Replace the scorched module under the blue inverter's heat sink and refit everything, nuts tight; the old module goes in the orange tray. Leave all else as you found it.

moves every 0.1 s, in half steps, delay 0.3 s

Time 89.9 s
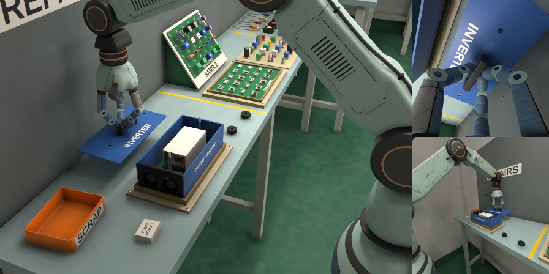C533 R449631468500600500408500539008t500482646i507507643m494507643e524540432

R501530499t500512494i493492494m507492494
R501514499t500504498i497497498m502497498
Rt500499500i501501500m499500500
Rt500497500i503502500m497501500
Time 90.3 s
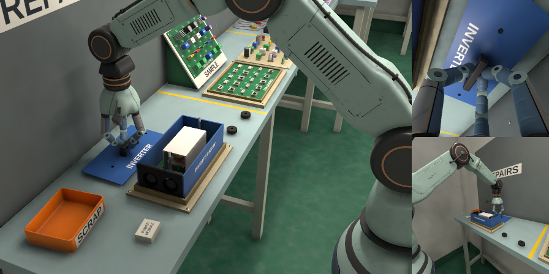C533 R449644468500600500408500539008t500482646i507507643m494507643e520544434

Rt500495500i505502500m496502500
Rt500486500i517507502m482508502
Ri517507503m481508503
Rt500493500m485506503
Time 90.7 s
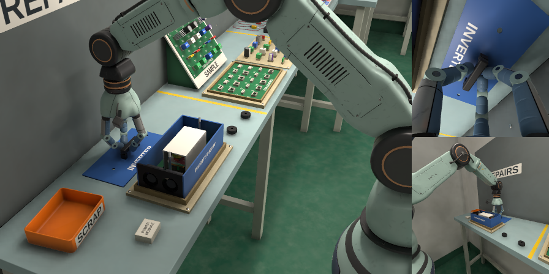C533 R449645468500600500408500539013t500480646i508509643m492508643e520545434

hold
Ri503501501
Rt500501500
R500498500
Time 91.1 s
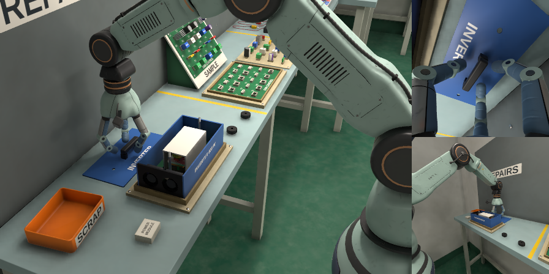C533 R449645468500600500408500539044t500468647i524515646m475516646e520545434

R500496500
R500496500
hold
hold
R499480501
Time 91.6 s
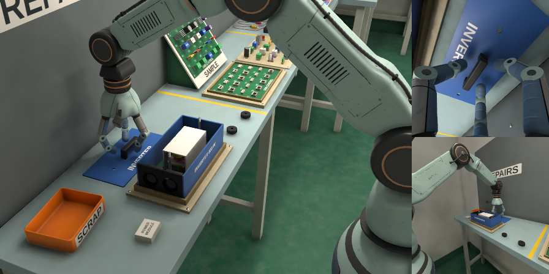C533 R449644468500600500408500539046t500469647i526516646m474516646e520544434

R499458501
R500432500
R504416498t500494500i506503500m494503500
R519410493t500482500i516509500m484509500
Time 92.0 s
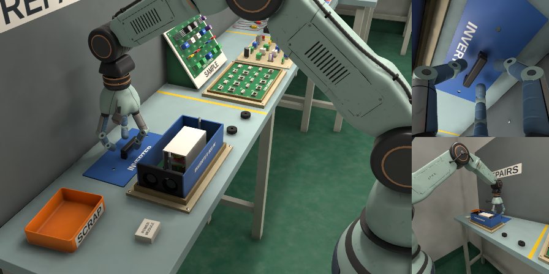C533 R449641468500600500408500539046t500469647i526516646m474516646e520544434

R542418487t500479500i519510500m481510500
R570448477
R592478470
R600494467i503502500
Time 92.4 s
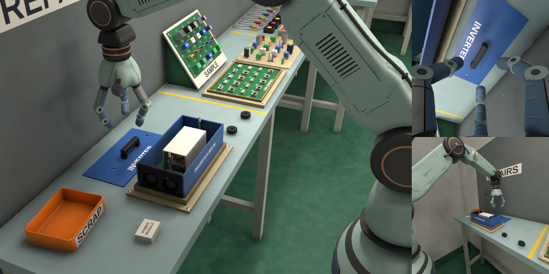C533 R452624467499600501408499539065t500458647i535520647m465521647e526537431

R599500468
R584508473
R563516478
R535522488
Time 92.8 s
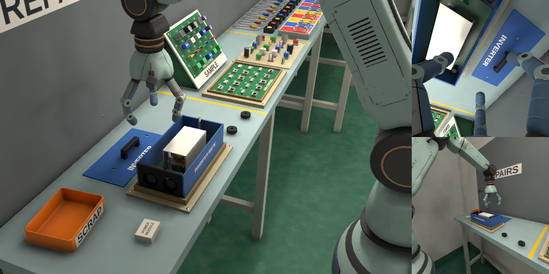C533 R472619460499600501408499539089t500447647i545526647m455526646e542524425

R511524497
R500518500
hold
hold
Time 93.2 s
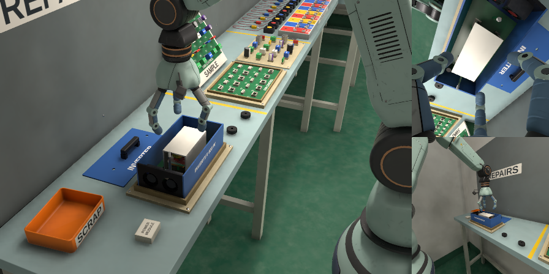C533 R483622456499600501408499539090t500447647i546526647m454526646e551519420

hold
R500512500
R500524500
R499534501
R499538501
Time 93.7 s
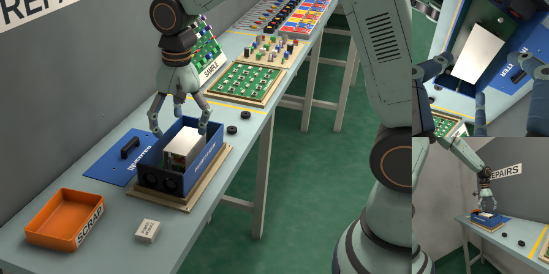C533 R483624456500600500408500539090t500447647i546526647m454526646e550519421

R501532501
R503522500
R501512499
hold
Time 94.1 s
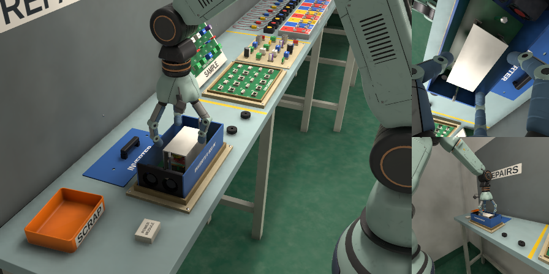C533 R483631456500600500408500539090t500447647i546526647m454526646e547521422

hold
Rt500506500i495497500m506497500
Rt500502500i498499500m502499500
Rt500505500i493496500m507496500
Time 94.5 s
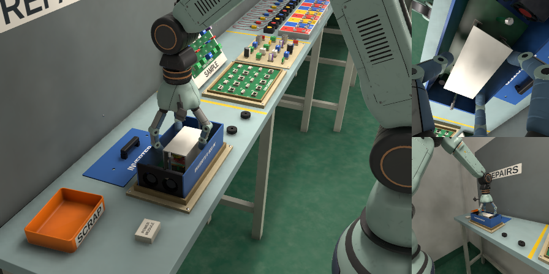C533 R483634456500600500408500539090t500447647i546526647m454526646e546522423

Rt500505500i496497500
Ri496497500
Rt500501500i496497500m504498500
Rt500501500i499499500m501499500
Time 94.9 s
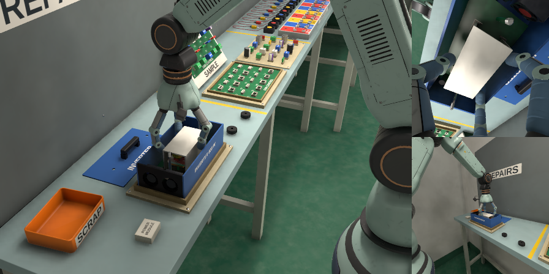C533 R483634456500600500408500539080t500451647i541524647m459524646e546522423

Rt500505499i495497499m505497499
Rt500509499i491495499m508494499
Rt500510498i491494498m509494498
Rt500510498i491493498m509493498
Rt500511498i494493498
Rt500510499m506493499
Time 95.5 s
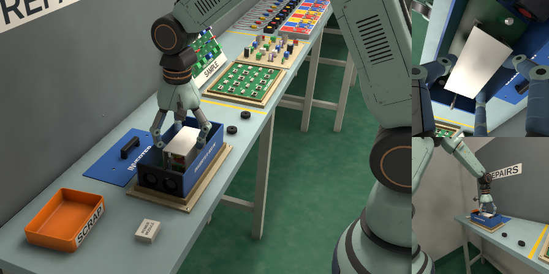C533 R483634456500600500408500539071t500454647i536522646m464522646e546522423

Ri495493499m505493499
hold
R500498500
R499486501i496492499m504492499
R499468501
R500446500
R500426500
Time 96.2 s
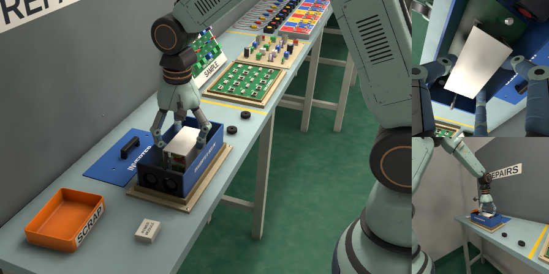C533 R483634456500600500408500539069t500454647i535521646m466521646e546522423

R498414509
R494414522
R484446553
R474478582i497492499m503492499
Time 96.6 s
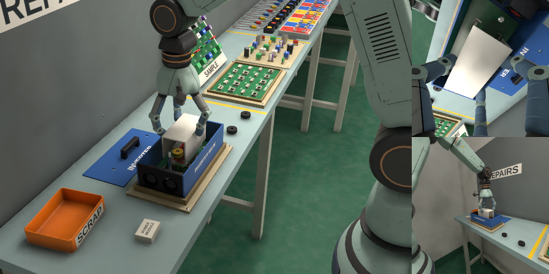C533 R483623456500600500408500539069t500453647i535521646m466521646e551519421

R470498599
R471502601
R472502599500500500500
R471502598
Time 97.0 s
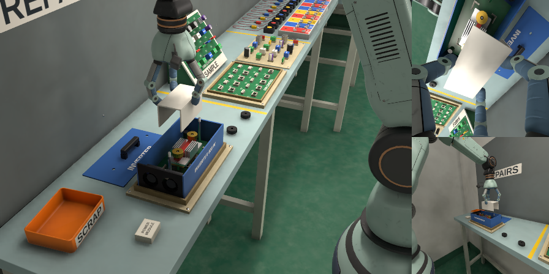C533 R480610467500600500408500539069t500453647i535521646m466521646e550520423

R470502599
R471502601
R471502598
R471508595
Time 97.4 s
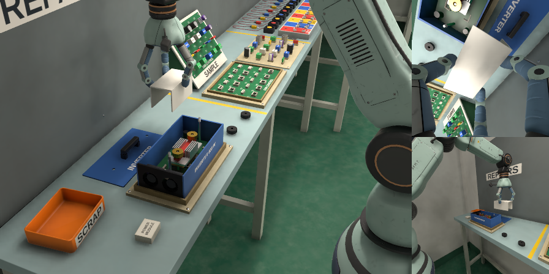C533 R474610489500600499408501539069t500453647i535520646m466520646e539529436

R476532583
R481560566
R489580536
R495592512
